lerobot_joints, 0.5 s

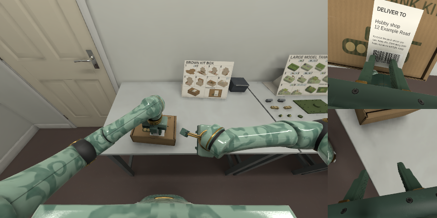R joints 69 44 -95 139 72 -115 49, 359 -157 927, 44 -4 -90, 89 -9 44, 60. L joints 46 11 -56 98 94 -141 110, 420 41 890, 3 0 -100, -12 -99 0, 29. Torso joints 366. Base. Head 0 49. Camera 134 0 1400, 66 0 -75, 0 -100 0
{"right_j1.pos": 68.9, "right_j2.pos": 44.0, "right_j3.pos": -95.1, "right_j4.pos": 138.7, "right_j5.pos": 72.1, "right_j6.pos": -115.1, "right_j7.pos": 49.1, "right_grip.pos": 55, "left_j1.pos": 45.9, "left_j2.pos": 11.3, "left_j3.pos": -55.9, "left_j4.pos": 98.4, "left_j5.pos": 94.3, "left_j6.pos": -140.9, "left_j7.pos": 109.8, "left_grip.pos": 27, "t1.pos": 366.2, "forward.pos": 0.0, "left.pos": 0.0, "turn_left.pos": 0.0, "pan.pos": 0.1, "tilt.pos": 48.7}

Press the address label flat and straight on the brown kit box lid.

{"right_j1.pos": 69.0, "right_j2.pos": 44.0, "right_j3.pos": -95.0, "right_j4.pos": 138.8, "right_j5.pos": 72.3, "right_j6.pos": -115.2, "right_j7.pos": 49.2, "right_grip.pos": 55, "left_j1.pos": 48.2, "left_j2.pos": 27.1, "left_j3.pos": -52.2, "left_j4.pos": 113.6, "left_j5.pos": 107.7, "left_j6.pos": -137.6, "left_j7.pos": 110.4, "left_grip.pos": 39, "t1.pos": 365.7, "forward.pos": 0.0, "left.pos": 0.0, "turn_left.pos": 0.0, "pan.pos": 0.2, "tilt.pos": 48.7}
